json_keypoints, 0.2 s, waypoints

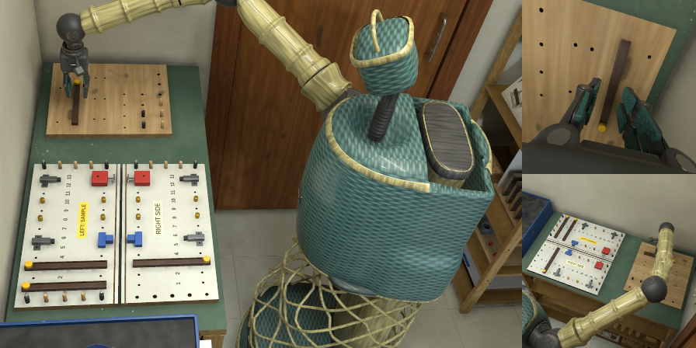R 903 -406 89, -1 0 -100, 99 12 -1, 38. Base. Camera 479 1203 1472, -9 -69 -72, -99 -1 14
{"arm": {"points": [903.9, -406.5, 208.8, 874.5, -409.6, 89.0, 932.1, -402.7, 88.7]}, "base": [0.0, 0.0, 0.000]}

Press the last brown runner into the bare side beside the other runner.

{"arm": {"points": [913.5, -421.3, 194.1, 884.8, -426.1, 74.2, 942.1, -416.7, 74.1]}, "base": [0.1, 0.0, 0.000]}
